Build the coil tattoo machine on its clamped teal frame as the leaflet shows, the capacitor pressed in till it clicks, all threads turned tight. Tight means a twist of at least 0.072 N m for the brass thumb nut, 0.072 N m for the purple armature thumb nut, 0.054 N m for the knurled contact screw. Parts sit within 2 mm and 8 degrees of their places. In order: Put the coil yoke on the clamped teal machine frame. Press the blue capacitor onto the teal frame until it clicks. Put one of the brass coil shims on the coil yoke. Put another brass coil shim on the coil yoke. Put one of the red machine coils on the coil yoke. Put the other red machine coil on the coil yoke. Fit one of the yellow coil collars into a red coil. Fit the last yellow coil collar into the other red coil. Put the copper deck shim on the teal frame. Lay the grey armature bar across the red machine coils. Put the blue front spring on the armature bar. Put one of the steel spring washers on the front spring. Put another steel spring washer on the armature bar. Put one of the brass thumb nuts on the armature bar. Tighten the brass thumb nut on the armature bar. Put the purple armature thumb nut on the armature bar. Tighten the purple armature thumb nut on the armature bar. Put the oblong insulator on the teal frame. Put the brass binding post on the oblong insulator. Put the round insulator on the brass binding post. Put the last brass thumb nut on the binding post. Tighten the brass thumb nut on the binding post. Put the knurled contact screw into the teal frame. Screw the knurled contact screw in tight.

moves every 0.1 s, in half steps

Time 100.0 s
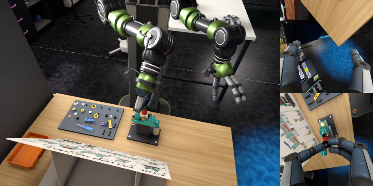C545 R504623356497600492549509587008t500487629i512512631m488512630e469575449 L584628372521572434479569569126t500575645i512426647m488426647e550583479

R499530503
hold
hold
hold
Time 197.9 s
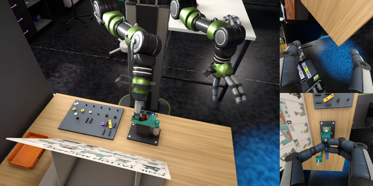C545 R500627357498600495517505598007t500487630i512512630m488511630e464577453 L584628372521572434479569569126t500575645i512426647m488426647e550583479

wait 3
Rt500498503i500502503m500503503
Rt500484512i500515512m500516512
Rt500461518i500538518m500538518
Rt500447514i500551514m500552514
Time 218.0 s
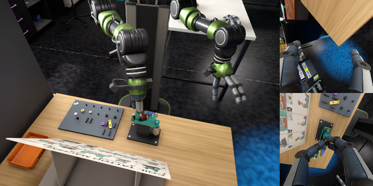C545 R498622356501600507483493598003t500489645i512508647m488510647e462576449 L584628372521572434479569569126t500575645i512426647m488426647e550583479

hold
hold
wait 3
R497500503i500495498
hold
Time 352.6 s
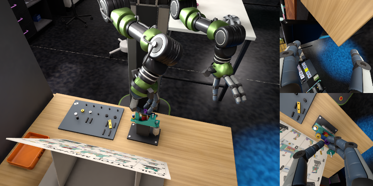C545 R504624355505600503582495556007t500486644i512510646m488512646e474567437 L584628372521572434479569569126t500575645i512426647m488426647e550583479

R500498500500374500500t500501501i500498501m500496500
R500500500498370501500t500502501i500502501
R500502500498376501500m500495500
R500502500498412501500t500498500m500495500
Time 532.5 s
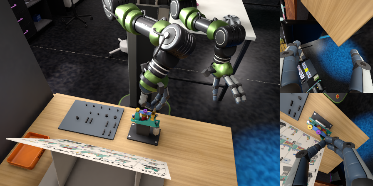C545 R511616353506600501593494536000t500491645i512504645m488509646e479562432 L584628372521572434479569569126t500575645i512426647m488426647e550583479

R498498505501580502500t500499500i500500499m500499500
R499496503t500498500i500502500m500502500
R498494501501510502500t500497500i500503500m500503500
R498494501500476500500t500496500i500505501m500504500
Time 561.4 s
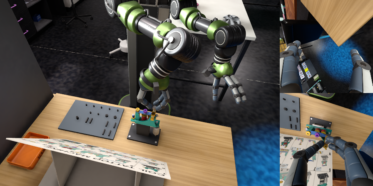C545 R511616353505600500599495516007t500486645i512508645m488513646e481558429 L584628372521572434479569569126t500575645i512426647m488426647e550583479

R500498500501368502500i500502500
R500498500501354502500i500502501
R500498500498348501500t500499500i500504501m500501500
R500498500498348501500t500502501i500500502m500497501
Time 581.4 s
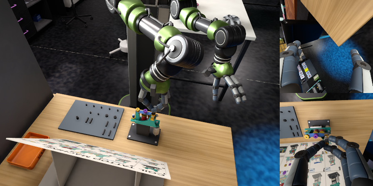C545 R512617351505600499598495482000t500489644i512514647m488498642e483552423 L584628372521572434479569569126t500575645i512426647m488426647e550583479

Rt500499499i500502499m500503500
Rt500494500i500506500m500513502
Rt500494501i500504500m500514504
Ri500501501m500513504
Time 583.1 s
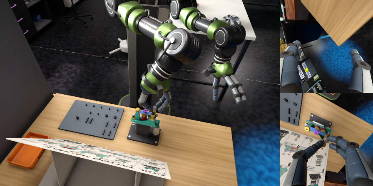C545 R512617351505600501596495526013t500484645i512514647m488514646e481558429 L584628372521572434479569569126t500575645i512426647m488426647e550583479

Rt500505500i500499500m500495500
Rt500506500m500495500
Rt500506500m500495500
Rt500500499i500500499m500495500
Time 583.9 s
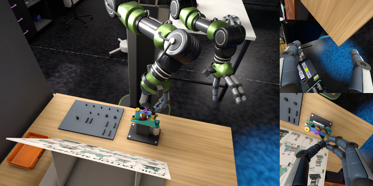C545 R512617351505600501596495526001t500490645i512513647m488504645e481559429 L584628372521572434479569569126t500575645i512426647m488426647e550583479

Ri500484493
Rt500518490i500482492m500494497
Rt500521488i500480491m500492496
R502496504500504500500t500523487i500478490m500490495
R499496503500524500500t500524486i500477489
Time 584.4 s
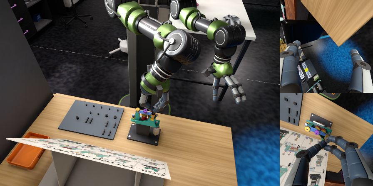C545 R512618351505600501597495525000t500492645i512513647m488498642e481559429 L584628372521572434479569569126t500575645i512426647m488426647e550583479

R499496503499550498500m500491495
R497496503499568498500
R497496503499572498500i500476489
R499496503500552500500
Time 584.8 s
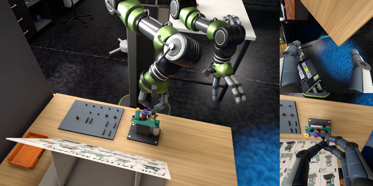C545 R512618352505600499600495494000t500492644i512513647m488498642e482555426 L584628372521572434479569569126t500575645i512426647m488426647e550583479

R499496503
R499496503500512500500
hold
R501496502500502500500
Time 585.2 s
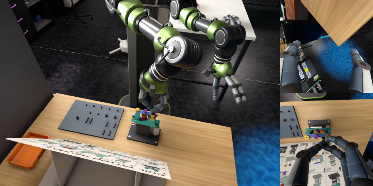C545 R511618352505600498598495482000t500493644i512513647m488498642e483553424 L584628372521572434479569569126t500575645i512426647m488426647e550583479

hold
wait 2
Rt500512494i500487495m500495497
R501494502t500501500i500499500m500499500
R501492502t500499500i500501500m500502500
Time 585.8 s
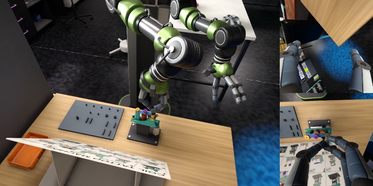C545 R512618351505600499598495482000t500491645i512513647m488498642e483553424 L584628372521572434479569569126t500575645i512426647m488426647e550583479

R499490503m500501500
Rt500500499i500501499m500502499
Rt500499499i500502499m500503500
Rt500493499i500507499m500512502
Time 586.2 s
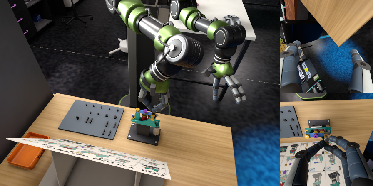C545 R512616351505600498598495482001t500489645i512515647m488500642e483553424 L584628372521572434479569569126t500575645i512426647m488426647e550583479

Rt500491500i500505500m500514504
R499498503t500493501i500502501m500513504
Rt500497501i500498500
Rm500505501
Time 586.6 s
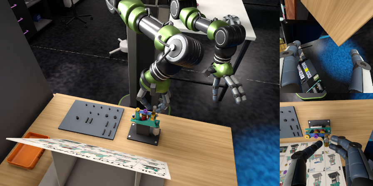C545 R512616351505600499598495482018t500481645i512519647m488514646e483553424 L584628372521572434479569569126t500575645i512426647m488426647e550583479

hold
hold
R499492503500476500500i500501500m500502500
R501484502499452498500t500497500i500504500m500504500
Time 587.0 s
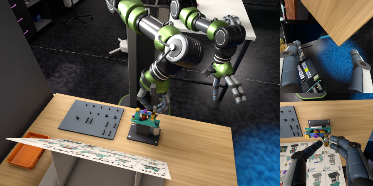C545 R512616351505600499599495484019t500481645i512517646m488517646e483553424 L584628372521572434479569569126t500575645i512426647m488426647e550583479

R503472501500432496500
R499464503501430491500t500496500i500504500m500504500
R488460507502438490500t500491500i500508500m500509500
R471464514502448490500
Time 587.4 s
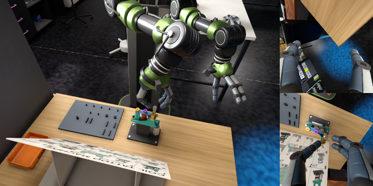C545 R512611351509600502597491522029t500477645i512523647m488522646e480559429 L584628372521572434479569569126t500575645i512426647m488426647e550583479

R441474525501464493500
R413482536500476496500t500498500
R391488545499482498500
R383488551499486498500
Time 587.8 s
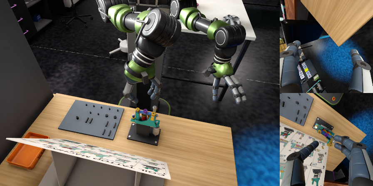C545 R500607356512599504591488539040t500471645i512528647m488528646e471567436 L584628372521572434479569569126t500575645i512426647m488426647e550583479

R379488553502486499500
R379488553502486499500
R379490553502486499500
R384490549500486500500
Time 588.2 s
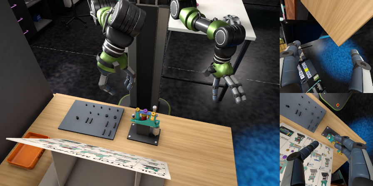C545 R480606365512599506587486547040t500471645i512528647m488528646e461575447 L584628372521572434479569569126t500575645i512426647m488426647e550583479

R402492541500490500500
R427494533500492500500
R458496520
R480496510
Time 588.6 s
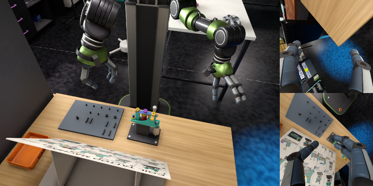C545 R466605370513599506585486551040t500471645i512528647m488528646e455579454 L584628372521572434479570569126t500575645i512426647m488426647e550583479

hold
hold
hold
hold
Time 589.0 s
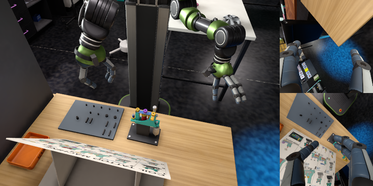C545 R465604370512599507585486552040t500471645i512528647m488528646e455579454 L584628372521572434479569569126t500575645i512426647m488426647e550583479

hold
hold
hold
hold
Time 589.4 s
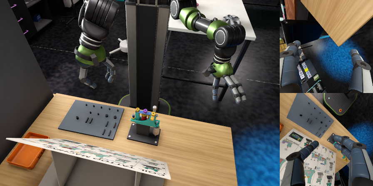C545 R465604370512599507585486552040t500471645i512528647m488528646e455579454 L584628372521572434479569569126t500575645i512426647m488426647e550583479

hold
hold
hold
hold
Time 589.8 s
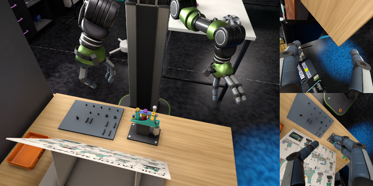C545 R465604370512599507585486552040t500471645i512528647m488528646e455579454 L584628372521572434479569569126t500575645i512426647m488426647e550583479

done
